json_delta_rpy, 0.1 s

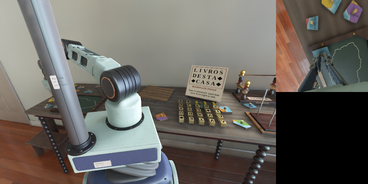R 501 501 58, 0 1 -100, 91 -41 -1, 11. Base. Camera -397 -31 488, 91 -6 -42, -9 -99 -7

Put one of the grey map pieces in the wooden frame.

{"arm": {"position": {"x": -0.1, "y": -0.1, "z": -1.3}, "grip": 0.05}}
